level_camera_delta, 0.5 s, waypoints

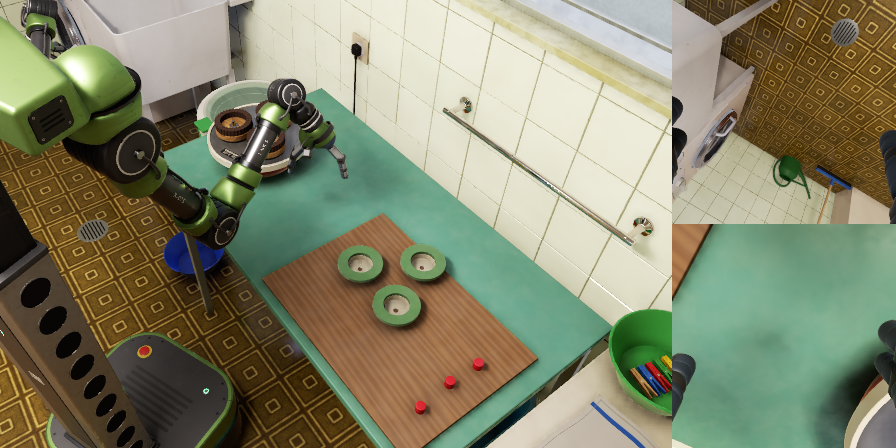R -46 1016 1135, 0 100 1, -98 0 20, 123, tips 0 -70 145, 12 70 147, -12 70 147. L -904 1029 1635, -11 88 47, -55 33 -76, 126, tips 0 75 145, 12 -74 147, -12 -74 147. Base. Camera 1981, 0 73 68, 100 0 0

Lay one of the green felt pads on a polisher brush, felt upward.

R591554310499514499499t500500500i500500500m500500500 L500500500 B500500500
